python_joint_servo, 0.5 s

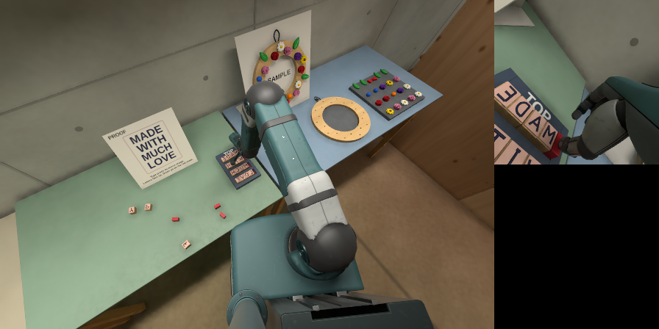R joints -16 69 102 -40 -14, 613 169 56, 26 -8 -96, 87 46 20, 19, tips 14 23 124, 15 71 126, 6 43 74. Torso joints 831. Base. Camera 5 168 945, 48 -4 -87, -8 -100 0
arm.servo_j([-0.286, 1.206, 1.775, -0.704, -0.248])
arm.gripper.move(0.019)
arm.move_thumb(0.014, 0.023, 0.124)
arm.move_index(0.015, 0.071, 0.126)
arm.move_middle(0.006, 0.043, 0.074)
torso.move(0.831)
base.move(0.000, 0.000, 0.000)

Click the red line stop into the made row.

arm.servo_j([-0.285, 1.238, 1.747, -0.711, -0.246])
arm.move_thumb(0.016, 0.022, 0.125)
arm.move_middle(0.006, 0.043, 0.075)
